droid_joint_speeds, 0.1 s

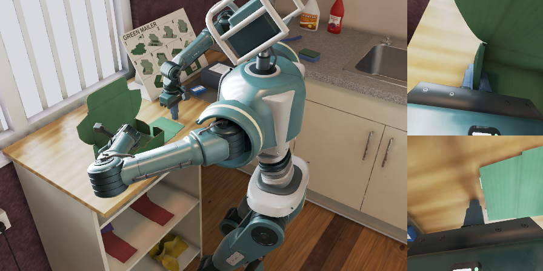R joints 103 42 -120 109 -89 69 -103, 422 -195 912, 0 -4 -100, 21 98 -4, 0. L joints 85 49 -106 116 -145 56 -104, 520 159 926, 66 -14 -74, -21 -98 0, 9. Torso joints 418. Base. Camera -248 1047 1832, 33 -74 -59, -92 -40 -1

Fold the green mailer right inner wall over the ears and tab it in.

[-0.01, -0.18, 0.09, -0.14, 0.10, 0.06, 0.02, 1.00, 0.00, 0.01, 0.00, 0.00, 0.00, -0.02, -0.01, 0.92, -0.001, 0.000, 0.000, 0.00]
